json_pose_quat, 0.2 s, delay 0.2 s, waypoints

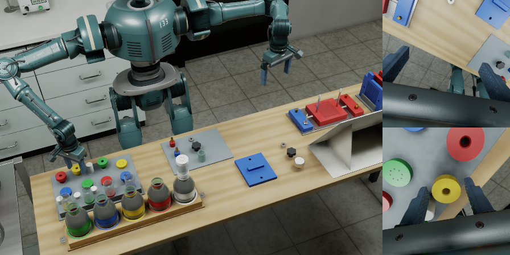R 300 -392 841, 0 0 -100, -70 -71 0, 56. L 371 420 1119, 1 0 -100, 29 -96 1, 110. Base. Camera 1576 -302 2169, -69 22 -69, 33 94 -3
{"right": {"position": [0.300, -0.392, 0.841], "rotation": [0.001, -0.925, 0.380, 0.001], "gripper": 0.056}, "left": {"position": [0.371, 0.420, 1.119], "rotation": [0.002, 0.989, 0.148, 0.004], "gripper": 0.110}, "base": [0.000, 0.000, 0.000]}

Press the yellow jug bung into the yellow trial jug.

{"right": {"position": [0.300, -0.392, 0.842], "rotation": [0.001, -0.926, 0.377, 0.000], "gripper": 0.032}}
